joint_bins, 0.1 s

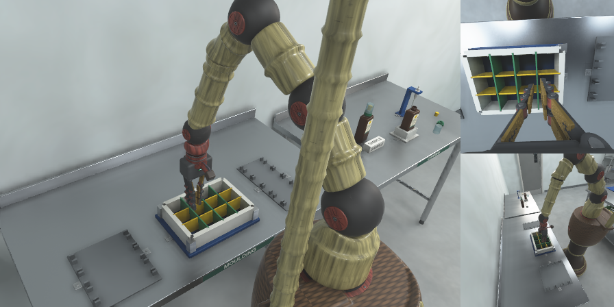R joints -17 36 10 113 1 20 5, 522 153 124, 0 1 -100, -19 98 1, 15. Torso joints 425. Base. Camera -391 543 1052, 70 -39 -59, -44 -89 6

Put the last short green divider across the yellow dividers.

128 118 128 136 127 130 129 106 128 128 128 128
